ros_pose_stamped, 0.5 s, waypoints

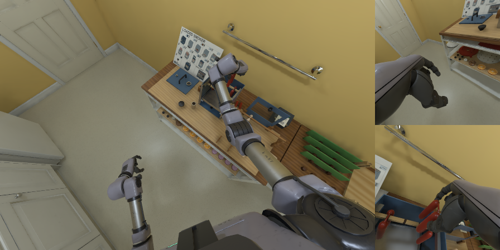R 648 -474 339, 10 -18 -98, 27 -94 20, 34, tips 15 11 124, 23 76 126, 5 45 66, -12 42 58, -28 40 53. L 362 237 126, 2 -27 -96, -99 -13 1, 36, tips 15 -11 124, 24 -81 126, 5 -43 74, -11 -40 66, -27 -38 59. Base. Camera 213 -19 935, 34 -12 -93, -33 -94 0
right_pose: {position: {x: 0.6478, y: -0.4742, z: 0.3389}, orientation: {x: 0.984, y: 0.142, z: 0.037, w: 0.096}}
right_gripper: {position: 0.0340}
right_thumb: {thumb_x: 0.0151, thumb_y: 0.0111, thumb_z: 0.1244}
right_index: {index_x: 0.0231, index_y: 0.0758, index_z: 0.1257}
right_middle: {middle_x: 0.0050, middle_y: 0.0445, middle_z: 0.0656}
right_ring: {ring_x: -0.0117, ring_y: 0.0421, ring_z: 0.0584}
right_little: {little_x: -0.0276, little_y: 0.0396, little_z: 0.0530}
left_pose: {position: {x: 0.3625, y: 0.2371, z: 0.1257}, orientation: {x: 0.744, y: -0.654, z: 0.098, w: 0.095}}
left_gripper: {position: 0.0362}
left_thumb: {thumb_x: 0.0146, thumb_y: -0.0110, thumb_z: 0.1243}
left_index: {index_x: 0.0236, index_y: -0.0813, index_z: 0.1255}
left_middle: {middle_x: 0.0050, middle_y: -0.0431, middle_z: 0.0743}
left_ring: {ring_x: -0.0113, ring_y: -0.0398, ring_z: 0.0661}
left_little: {little_x: -0.0271, little_y: -0.0378, little_z: 0.0592}
base: {forward: 0.0000, left: 0.0000, turn_left: 0.000}

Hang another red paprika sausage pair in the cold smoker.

right_pose: {position: {x: 0.6478, y: -0.4748, z: 0.2587}, orientation: {x: 0.987, y: 0.130, z: 0.026, w: 0.086}}
right_gripper: {position: 0.0187}
right_thumb: {thumb_x: 0.0161, thumb_y: 0.0193, thumb_z: 0.1238}
right_index: {index_x: 0.0231, index_y: 0.0687, index_z: 0.1248}
right_middle: {middle_x: 0.0050, middle_y: 0.0447, middle_z: 0.0648}
right_ring: {ring_x: -0.0115, ring_y: 0.0422, ring_z: 0.0583}
right_little: {little_x: -0.0274, little_y: 0.0399, little_z: 0.0521}
left_pose: {position: {x: 0.3622, y: 0.2372, z: 0.1257}, orientation: {x: 0.744, y: -0.654, z: 0.098, w: 0.095}}
left_gripper: {position: 0.0360}
left_thumb: {thumb_x: 0.0146, thumb_y: -0.0103, thumb_z: 0.1243}
left_index: {index_x: 0.0232, index_y: -0.0809, index_z: 0.1255}
left_middle: {middle_x: 0.0050, middle_y: -0.0431, middle_z: 0.0736}
left_ring: {ring_x: -0.0114, ring_y: -0.0397, ring_z: 0.0654}
left_little: {little_x: -0.0273, little_y: -0.0378, little_z: 0.0590}
base: {forward: 0.0001, left: 0.0001, turn_left: 0.000}
